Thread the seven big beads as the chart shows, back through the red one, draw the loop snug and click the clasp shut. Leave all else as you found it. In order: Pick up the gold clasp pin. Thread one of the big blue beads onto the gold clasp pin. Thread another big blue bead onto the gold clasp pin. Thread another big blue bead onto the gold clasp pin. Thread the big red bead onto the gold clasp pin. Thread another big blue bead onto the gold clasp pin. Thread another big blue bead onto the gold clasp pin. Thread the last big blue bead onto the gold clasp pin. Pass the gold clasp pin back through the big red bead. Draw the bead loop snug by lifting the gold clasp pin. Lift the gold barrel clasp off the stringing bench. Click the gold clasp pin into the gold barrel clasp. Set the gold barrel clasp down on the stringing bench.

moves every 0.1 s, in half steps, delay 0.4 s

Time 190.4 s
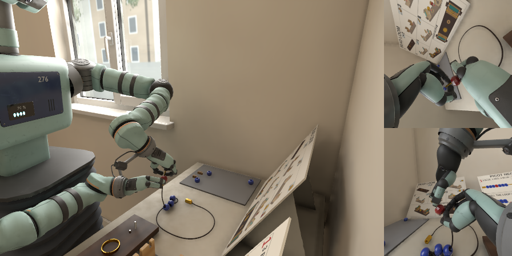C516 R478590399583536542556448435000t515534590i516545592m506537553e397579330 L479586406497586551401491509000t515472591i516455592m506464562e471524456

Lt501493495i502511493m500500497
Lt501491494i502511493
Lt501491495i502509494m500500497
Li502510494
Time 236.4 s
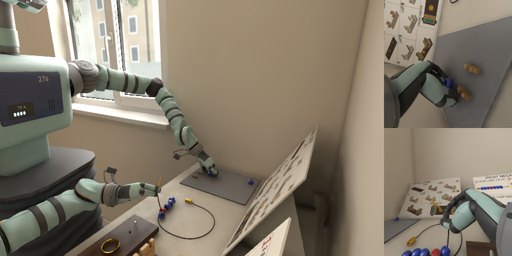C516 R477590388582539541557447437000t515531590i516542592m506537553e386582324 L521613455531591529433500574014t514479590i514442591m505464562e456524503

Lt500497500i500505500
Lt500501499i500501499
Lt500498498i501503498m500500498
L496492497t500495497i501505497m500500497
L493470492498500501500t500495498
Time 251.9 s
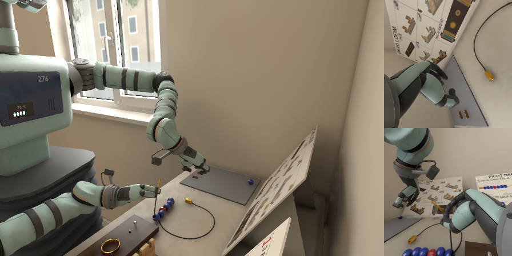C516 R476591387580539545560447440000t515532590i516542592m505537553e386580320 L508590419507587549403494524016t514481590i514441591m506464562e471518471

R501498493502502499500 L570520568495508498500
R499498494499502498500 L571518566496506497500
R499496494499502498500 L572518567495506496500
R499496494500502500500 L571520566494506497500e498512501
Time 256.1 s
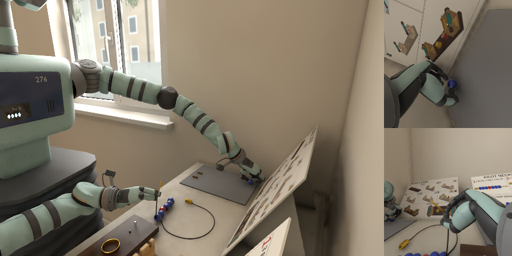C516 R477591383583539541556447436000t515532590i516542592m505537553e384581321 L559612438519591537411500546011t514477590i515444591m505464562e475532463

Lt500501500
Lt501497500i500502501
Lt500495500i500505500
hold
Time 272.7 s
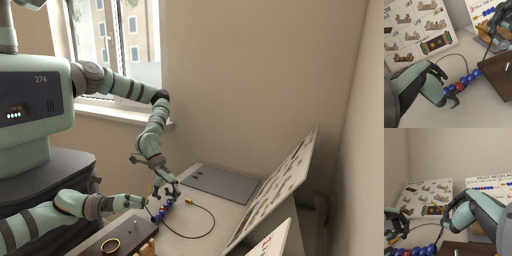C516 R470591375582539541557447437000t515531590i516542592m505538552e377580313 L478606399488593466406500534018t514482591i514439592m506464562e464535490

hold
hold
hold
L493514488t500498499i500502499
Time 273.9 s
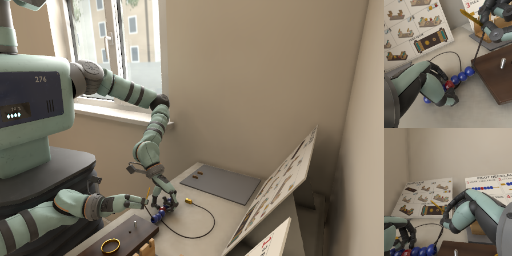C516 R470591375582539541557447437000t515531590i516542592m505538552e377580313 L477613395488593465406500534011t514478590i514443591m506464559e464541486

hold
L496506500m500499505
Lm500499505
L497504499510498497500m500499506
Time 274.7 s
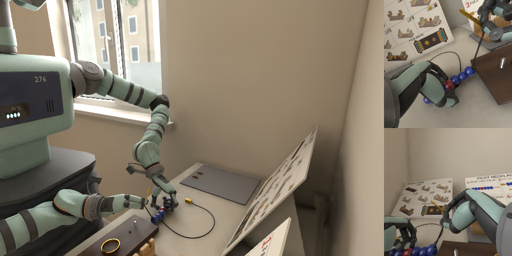C516 R470591375582539541557447437000t515531590i516542592m505538552e377580313 L477613395489594467406501534014t514480590i514442591m505464560e464541486

hold
hold
hold
hold
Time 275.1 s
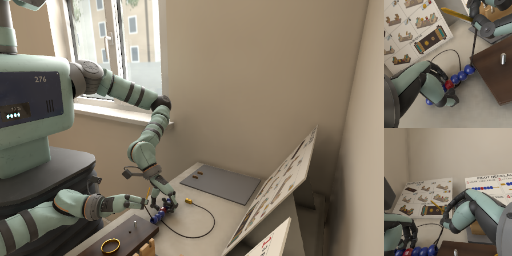C516 R470591375582539541557447437000t515531590i516542592m505538552e377580313 L477613395494598482405500533014t514480590i514442591m505464563e467542479

Lt500499500i500501500m499499503
Lt500495500i500505500m500500501
Lm500499500
Li500505500m501500500
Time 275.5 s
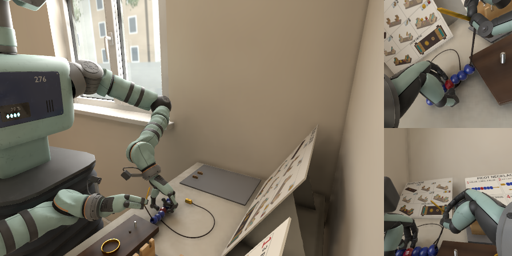C516 R470591375582539541557447437000t515531590i516542592m505538552e377580313 L477613395494598482405501533014t514480590i514442591m505464563e467542479

Lt500502500i500501500m500500501
Lt500499499i500503499m499500500
Lt500495497i501506497m500500498
Lt501493497i501507497m500500497
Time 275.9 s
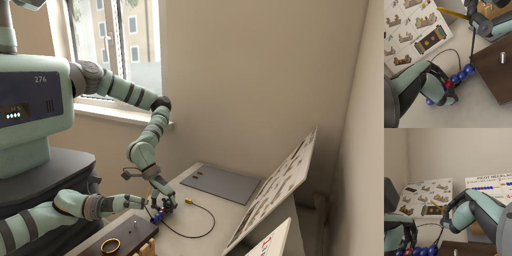C516 R470591375582539541557447437000t515531590i516542592m505538552e377580313 L477613395494598482405500533009t514476591i514445592m505463561e467542479

Li501506497
Lt501493498i501507497m500500497
hold
Lm500500497
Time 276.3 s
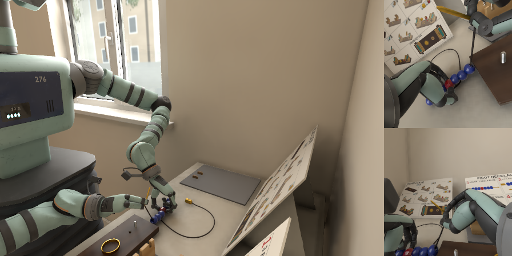C516 R470591375582539541557447437000t515531590i516542592m505538552e377580313 L477613395494598482405500533009t514476590i515446591m505463559e467542479

hold
hold
L498478501m500499498
L499456503
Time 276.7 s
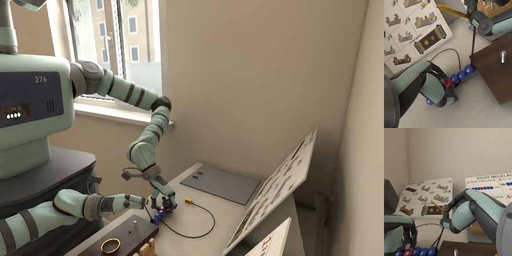C516 R470591375582539541557447437000t515531590i516542592m505538552e377580313 L477613395494598482405500533008t515476590i515447591m505463556e467542479

R501496506 L500442504503500501500t500495498i501505498e515462506
R504496511 L501440506507498501500t500497499i501503499e517458502
R508498518 L501442506518496499500i501504499e522462486
R514498524 L502446508529496498500t500496498i501505498e525464468
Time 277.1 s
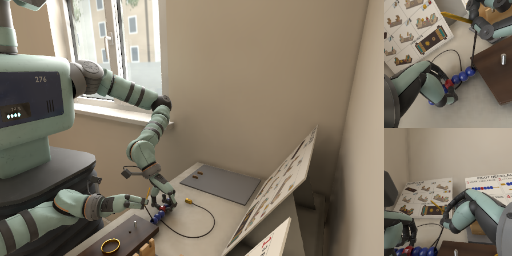C516 R470591375582539541557447437000t515531590i516542592m505538552e377580313 L478609395494598482405500532009t515476590i515446591m505463553e467540480

R516498528 L504450511535496497500t500495498i501506498e528462459
R517496530 L507450512537494496500t500494498i501507497
R516496532 L505448513537494496500t500493497
R515496531 L503448514537494497500i501508496
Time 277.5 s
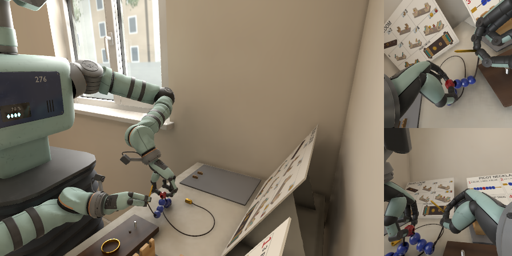C516 R473591379582539541557447437000t515531590i516542592m505538552e379581317 L478597397495600494405497530009t515476590i515446592m505462553e472532478

R512498525 L503450514537494497500
R510498522 L504454511537494496500
R506496515 L502472499537494496500
R504496507 L498490488535496497500
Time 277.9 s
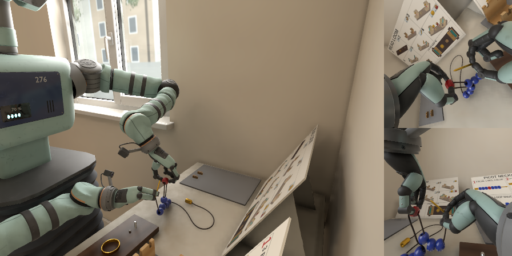C516 R476591385582539541557447437000t515531590i516542592m505538552e383582322 L480588401497599517404493525009t514476590i515446592m505462553e476525471

R502496503e510496501 L498498488521498497500
R498498501e508496498 L499496494508498498500
hold
L497498502
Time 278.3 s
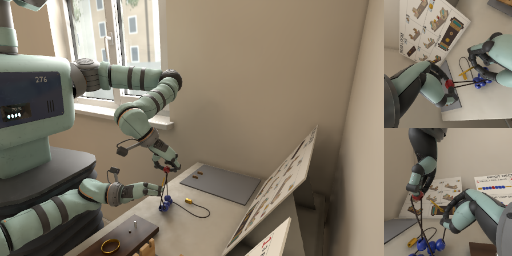C516 R479591389582539541557447437000t515531590i516542592m505538552e385582327 L481581403499591542402490519009t514476590i515446592m505462553e479515459

hold
hold
hold
hold
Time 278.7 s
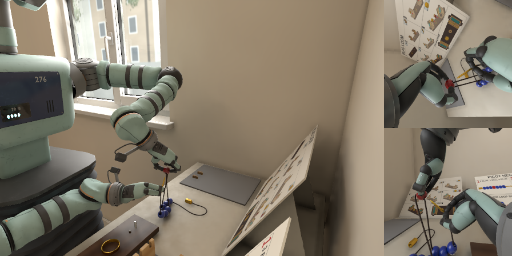C516 R479591389582539541557447437000t515531590i516542592m505538552e386582327 L481581402499588548402490517009t514476590i515446592m505462553e480513451

hold
hold
hold
L497502490508500498500
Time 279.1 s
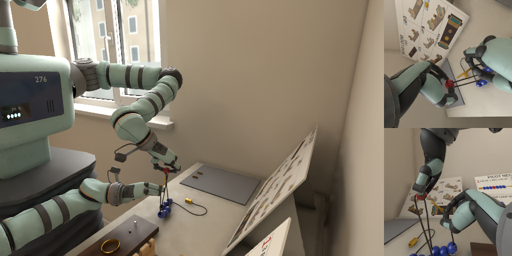C516 R479591389582539541557447437000t515531590i516542592m505538552e386582327 L481581402499588548402490517009t514476590i515446592m505462553e480513451

L494506481514500497500
L494508481510500497500
L494508485
L495512487
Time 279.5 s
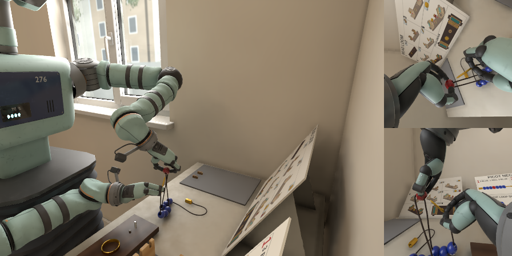C516 R479591389582539541557447437000t515531590i516542592m505538552e386582327 L481581402499587549402490517009t514476590i515446592m505462553e480513451

L494512485
L494514485
L492514486
L494506490
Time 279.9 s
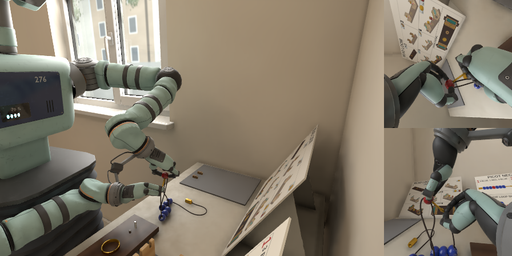C516 R479591389582539541557447437000t515531590i516542592m505538552e386582327 L480583398501584554402490517009t514476590i515446592m505462553e480513444

hold
hold
hold
hold
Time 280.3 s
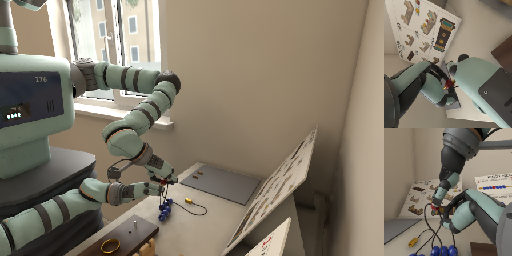C516 R479591389582539541557447437000t515531590i516542592m505538552e386582327 L479587395501584554402490517009t514476590i515446592m505462553e479517439

hold
Lt500496499i500504499
L498498501499500498500t499500500i500501500
L501494506t500501500i500499500
L501492511497502499500t500502500i500498500
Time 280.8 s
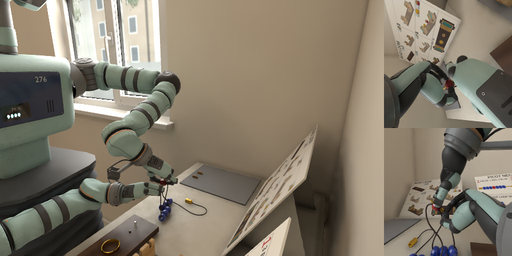C516 R479591389582539541557447437000t515531590i516542592m505538552e386582327 L479587395501584554402490517009t514476590i515446592m505462553e479517439

Lt500503500i500498499
L499496503t500503500i500497499
Li500497500m500500501
Lt500500499m500501505
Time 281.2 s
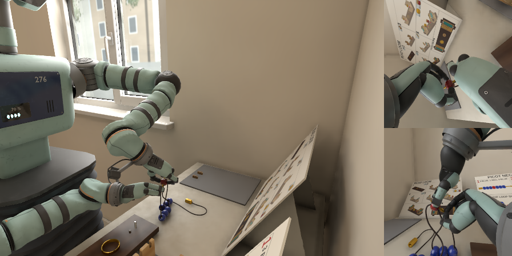C516 R479591389582539541557447437000t515531590i516542592m505538552e386582327 L479586396502585553402491517011t514477591i515445592m505462553e479516441

Lt500499500m500500505
Lm500500505
Lt500495500i500505500m500500505
L498496501
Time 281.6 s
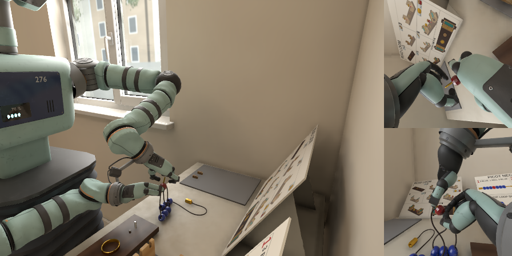C516 R479591389582539541557447437000t515531590i516542592m505538552e386582327 L480586396502585552402491518015t514480591i515442591m505463554e479516442

Li500505500
Li501505500m500500501
Lt501499500i501505500
Lt501498500i501505500
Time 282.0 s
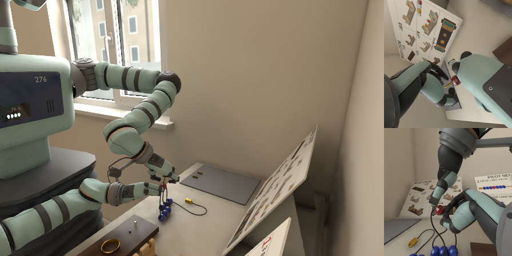C516 R479591389582539541557447437000t515531590i516542592m505538552e386582327 L480586396502585553402491518009t514476590i514445592m505463561e479516442

Lt500497500i500505500
Lt500497500i500505500
Lt500497500i501505499
Lt500496500i501504499
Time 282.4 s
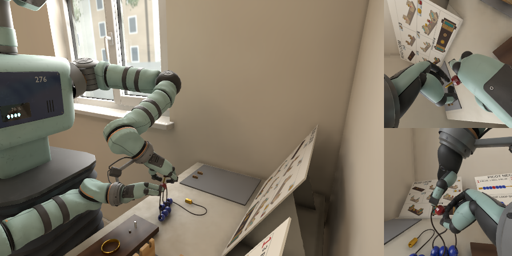C516 R479591389582539541557447437000t515531590i516542592m505538552e386582327 L480586396502585553402491518005t515474590i515450592m505463562e479516442

Lt500496500
Lt500501500i499500500
Lt500497498i500504498
Lt501493496i502507496m500500497
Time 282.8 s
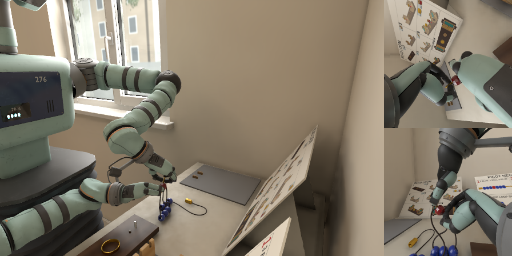C516 R479591389582539541557447437000t515531590i516542592m505538552e386582327 L480586396502585553402491518000t515471591i516456592m505463562e479516442

Lt501490494i502510493
Lt501491495
Lt501491496i499510494m500500497
Li501510494
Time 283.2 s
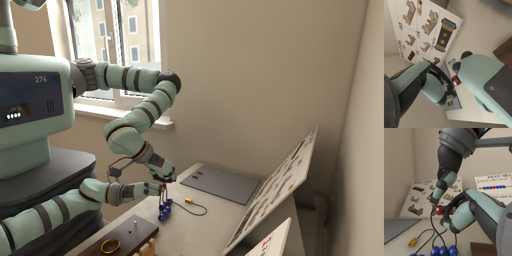C516 R479591389582539541557447437000t515531590i516542592m505538552e386582327 L480586396502585553402491518000t515469590i516457591m505463562e479516442

Lm500500497
Lt502490495m500500497
hold
hold
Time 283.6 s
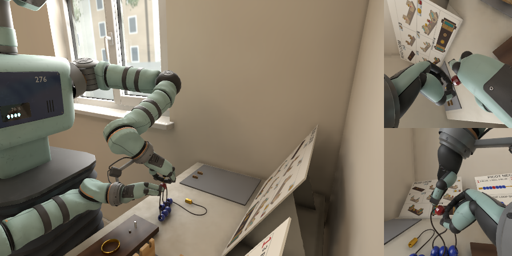C516 R479591389582539541557447437000t515531590i516542592m505538552e386582327 L480586396502585553402491518000t515468590i516458591m505463558e479516442

Lm500499498
hold
hold
hold
hold
